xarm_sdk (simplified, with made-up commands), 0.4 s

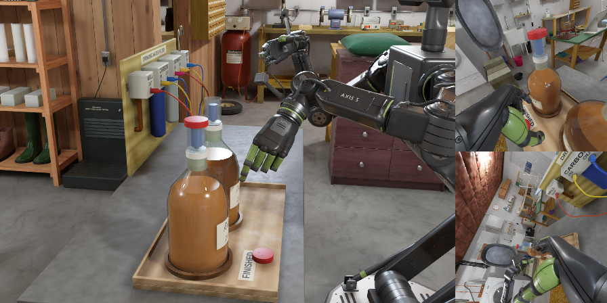R 444 -85 411, -15 98 16, 93 19 -32, 96, tips 15 -12 123, 21 106 124, 4 106 125, -13 107 122, -28 104 102. L 555 404 196, 39 -13 -91, -37 -93 -2, 43, tips 15 -7 124, 15 -86 126, 6 -43 74, -10 -40 66, -21 -39 60. Camera 600 1366 585, 0 -94 -34, -100 -1 1
right.set_servo_cartesian([444.2, -84.9, 411.3, -63.7, -69.1, -16.1])
right.set_gripper_position(850)
right.move_thumb(14.9, -12.0, 123.1)
right.move_index(21.1, 105.6, 124.2)
right.move_middle(3.9, 106.3, 125.3)
right.move_ring(-12.6, 106.7, 121.6)
right.move_little(-28.2, 104.3, 102.2)
left.set_servo_cartesian([554.9, 404.3, 195.9, -178.8, -24.1, -22.1])
left.set_gripper_position(378)
left.move_thumb(14.8, -7.1, 124.2)
left.move_index(15.1, -86.1, 125.5)
left.move_middle(6.0, -43.4, 73.8)
left.move_ring(-9.7, -39.8, 66.1)
left.move_little(-21.3, -38.7, 59.5)

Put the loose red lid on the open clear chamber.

right.set_servo_cartesian([444.2, -84.6, 411.2, -63.5, -69.1, -16.3])
left.set_servo_cartesian([529.6, 455.7, 113.8, -179.3, -24.4, -19.3])
left.set_gripper_position(373)
left.move_thumb(14.8, -7.2, 124.3)
left.move_index(15.2, -85.6, 125.3)
left.move_middle(5.7, -43.7, 73.6)
left.move_ring(-9.7, -39.9, 66.3)
left.move_little(-21.1, -38.7, 59.5)
